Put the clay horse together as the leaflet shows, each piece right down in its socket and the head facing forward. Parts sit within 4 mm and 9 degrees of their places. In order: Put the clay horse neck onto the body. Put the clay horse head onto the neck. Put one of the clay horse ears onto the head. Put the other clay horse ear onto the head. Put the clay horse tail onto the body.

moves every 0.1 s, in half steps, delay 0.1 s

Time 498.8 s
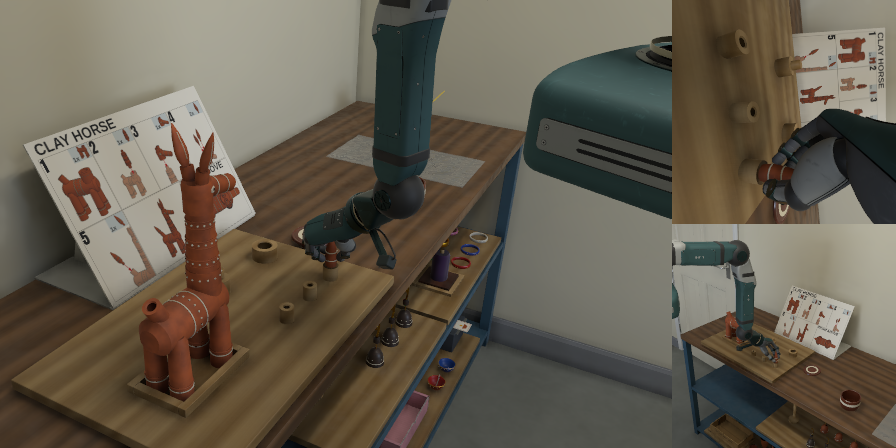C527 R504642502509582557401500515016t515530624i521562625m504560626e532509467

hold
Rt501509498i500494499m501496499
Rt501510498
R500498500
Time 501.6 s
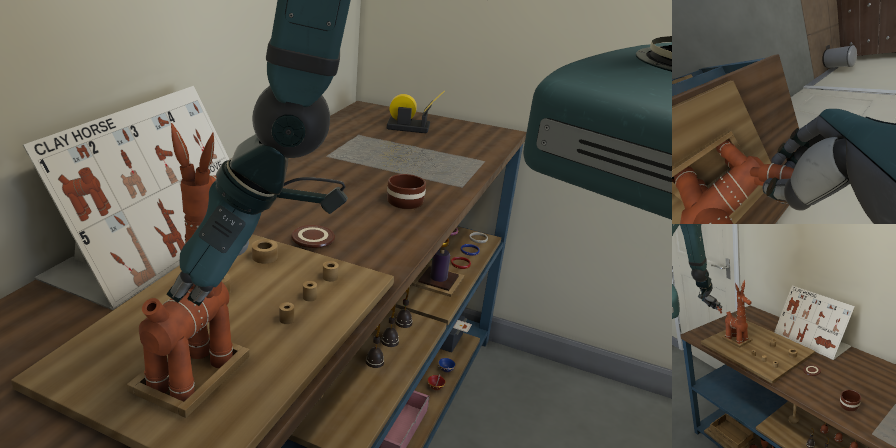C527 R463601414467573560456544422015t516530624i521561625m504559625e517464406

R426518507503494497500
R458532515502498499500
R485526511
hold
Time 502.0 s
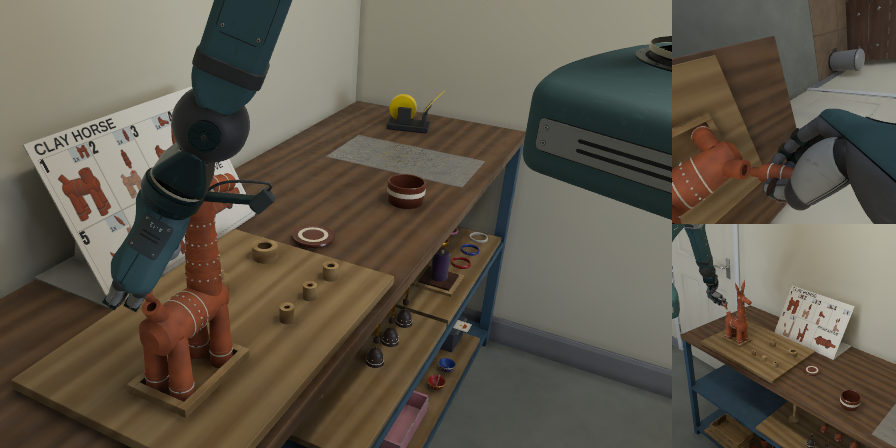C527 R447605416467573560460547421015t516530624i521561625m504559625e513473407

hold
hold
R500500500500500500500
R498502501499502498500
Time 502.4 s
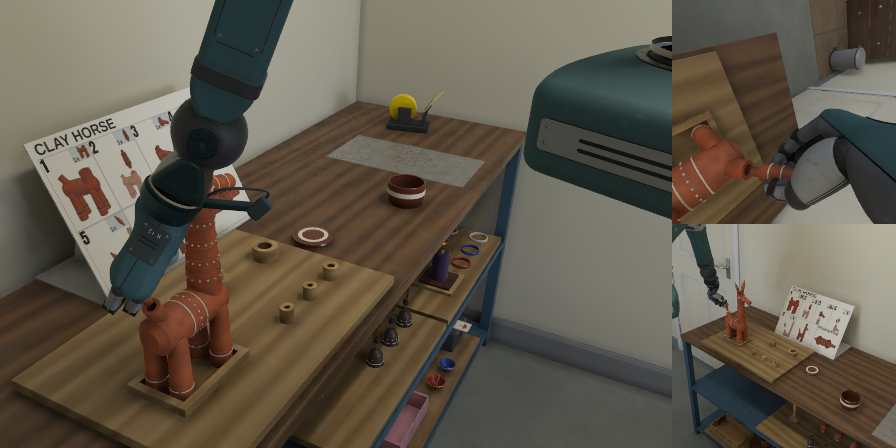C527 R447606416467572560460547421015t516530624i521561625m504559625e512474407

R501504502497506497500
R502506504
R502506504
R502508504500502500500
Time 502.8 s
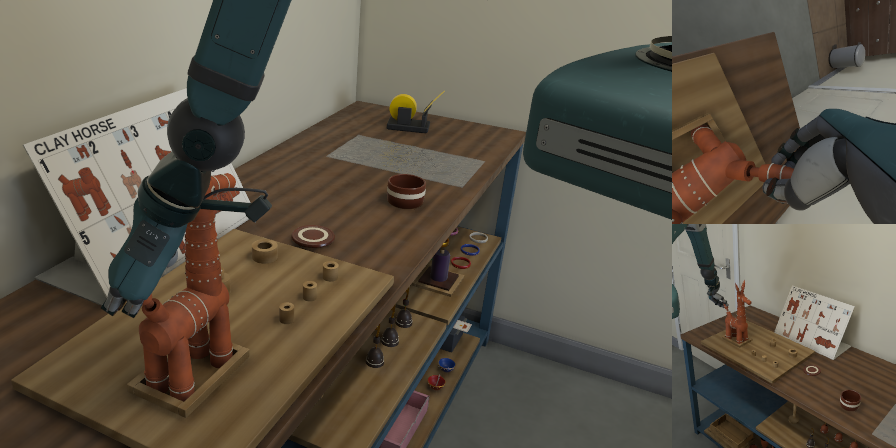C527 R447607416469574560458546422015t516530624i521561625m504559625e512475407

R502508504
R503508505
R504508505
R503508503
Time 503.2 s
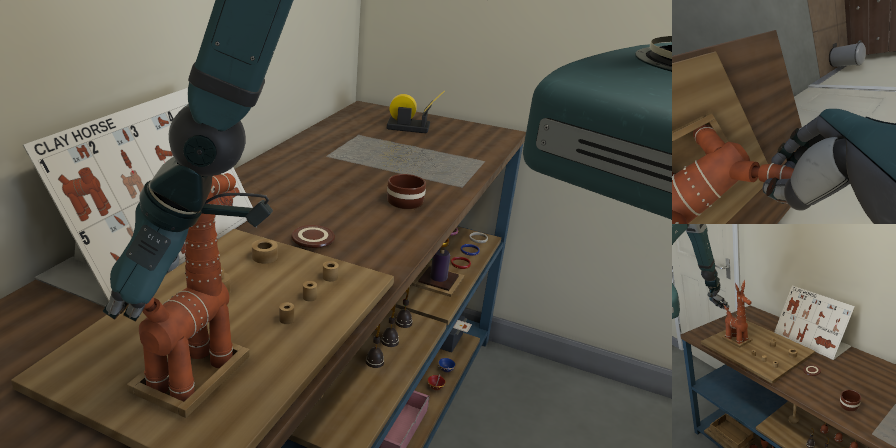C527 R447609417470574560458546422015t516530624i521561625m504559625e512476408

R502508504
R503508505
R503508505
hold
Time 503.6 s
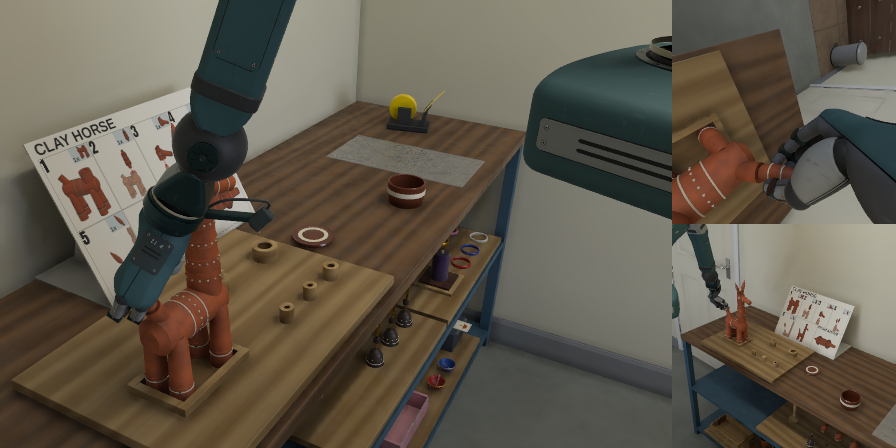C527 R447611418470574561458547422015t516530624i521561625m504559625e511478408

hold
Rt501509497i500494498m500497498
Rt500503499i500498499m500499499
Rt500499500i500501500m500501500
Rt500497500i500503500m500503500
Rt500495500i500505500m500505500
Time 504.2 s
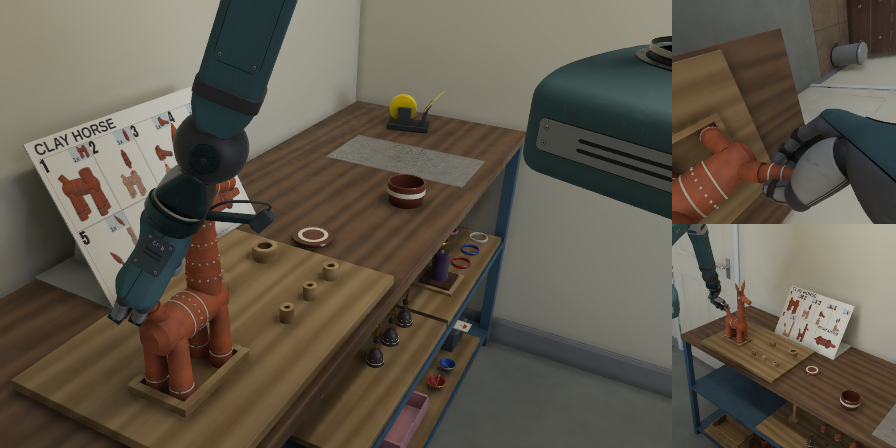C527 R448611418470574561458547422018t515529624i521562625m504560625e511478408

Rt500490500i500511500m500511499
R500500500t500494500i500508500m500511500
hold
hold
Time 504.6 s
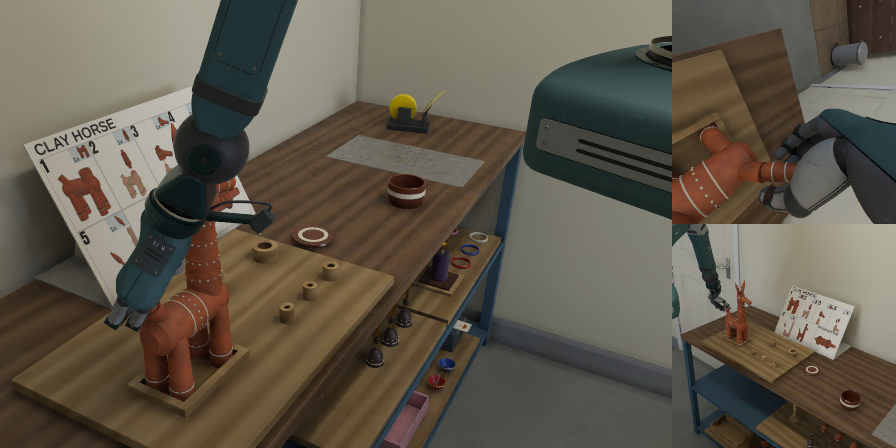C527 R448611418470574561458547422036t515521624i521572625m504571625e511478408

hold
R502496499
R509480485500498500500
R515464471500494500500
R520454462500492500500
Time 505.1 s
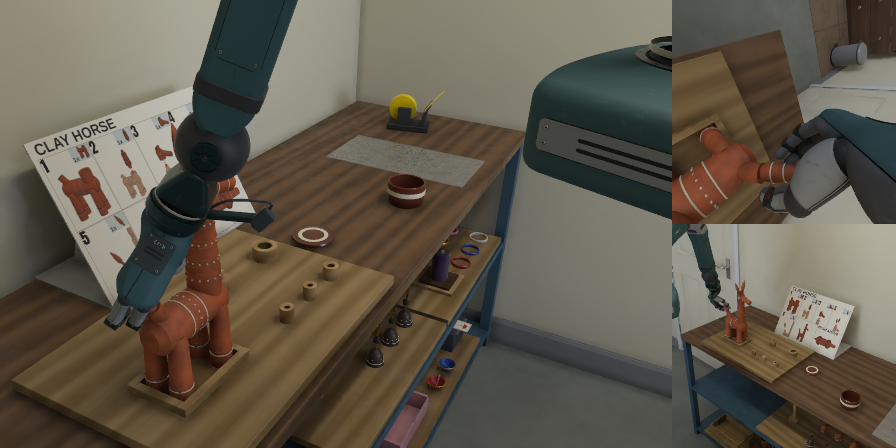C527 R448610417469574560458546422037t515521624i521572625m504573625e512476408

R523450459500492500500
R528448456500492500500
R533446452500490500500
R534448454500490500500
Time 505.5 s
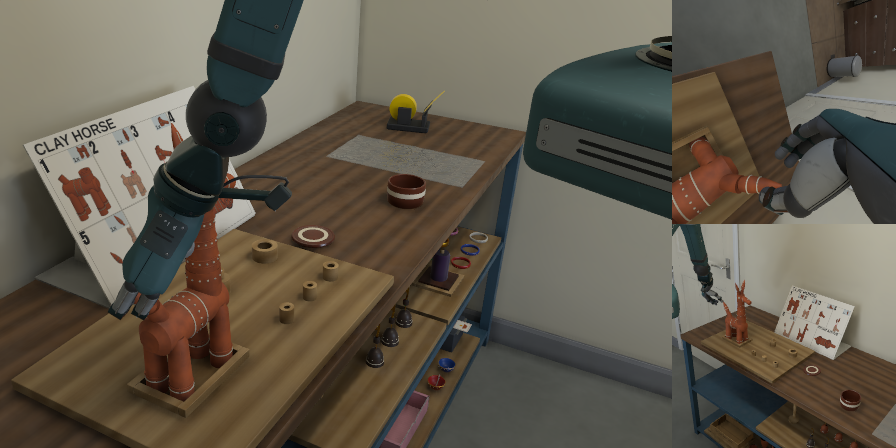C527 R453599408465573558463546420037t515521624i521572625m504573625e516466403

R529456462500492500500
R517476479
hold
hold
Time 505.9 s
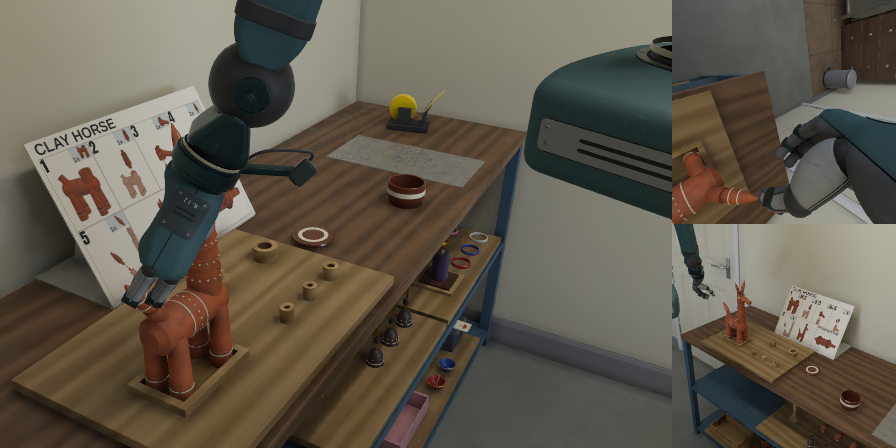C527 R459590400462573556467546417037t515521624i521572625m504573625e522457399

hold
hold
hold
hold
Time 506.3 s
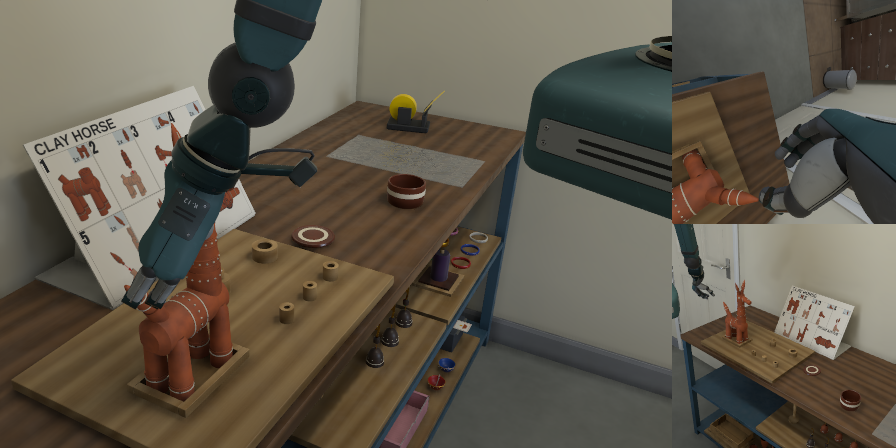C527 R459590400462574556467546417037t515521624i521572625m504573625e522457399

R500500500
hold
hold
hold
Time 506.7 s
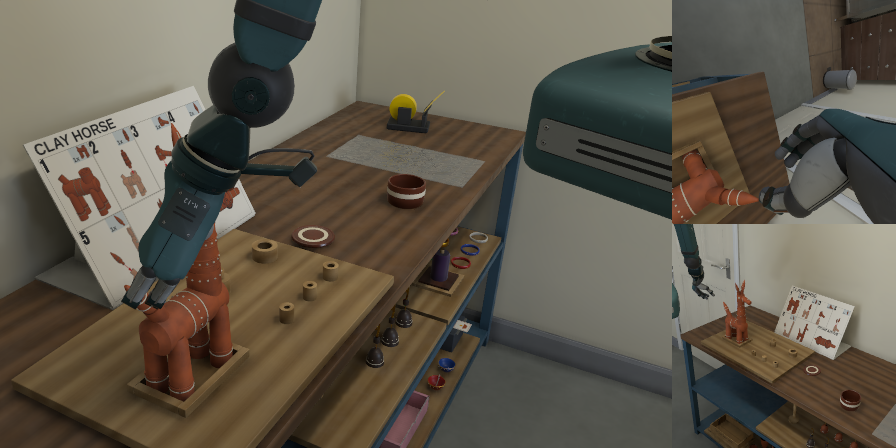C527 R459590400462574556467546417037t515521624i521572625m504573625e522457399

hold
hold
hold
hold
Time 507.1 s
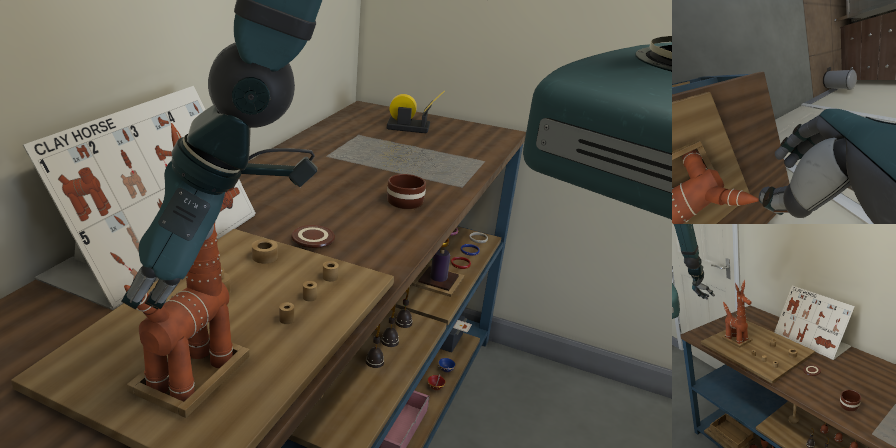C527 R459590400462574556467546417037t515521624i521572625m504573625e522457399

done
